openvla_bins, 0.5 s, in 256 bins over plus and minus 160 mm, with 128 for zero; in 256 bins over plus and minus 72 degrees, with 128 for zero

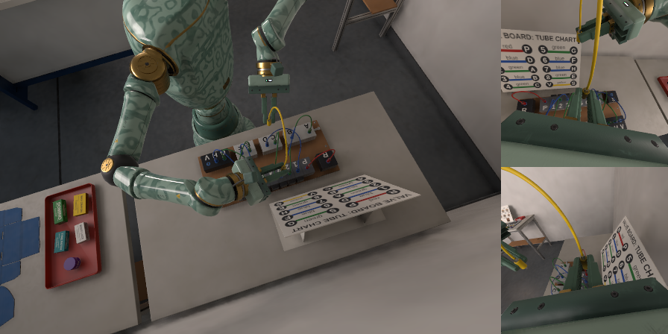R 82 7 632, 85 -29 44, 45 83 -32, 12. L 54 -141 690, 3 93 36, -100 1 7, 12. Base. Camera 1801, -7 -33 -94

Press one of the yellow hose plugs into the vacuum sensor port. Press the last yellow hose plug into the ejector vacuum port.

128 128 128 128 128 128 0 128 128 128 128 128 128 0 40 88 130
